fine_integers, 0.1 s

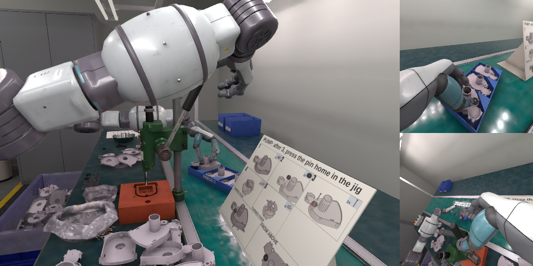R 944 -225 1202, -45 79 -42, 88 31 -35, 72, tips 22 12 153, 30 104 155, 6 105 155. L 1060 194 838, -14 -56 -82, -96 27 -3, 23, tips 23 -37 153, 34 -80 155, 9 -80 153. Base. Camera 724 -904 1231, 26 94 -23, 96 -27 1
94412,-22463,120174,-13493,-15167,-4135,7215,2154,1185,15325,2995,10425,15503,558,10456,15497,106008,19398,83761,15681,-20971,5284,2263,2344,-3673,15289,3389,-7985,15457,868,-7967,15332,0,0,0

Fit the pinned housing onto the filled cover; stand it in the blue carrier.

94431,-22438,120177,-13495,-15168,-4133,7251,2164,1201,15326,2992,10441,15504,555,10471,15500,106041,19536,83861,15692,-20962,5273,2368,2344,-3573,15289,3372,-8020,15446,868,-8023,15330,2,6,2
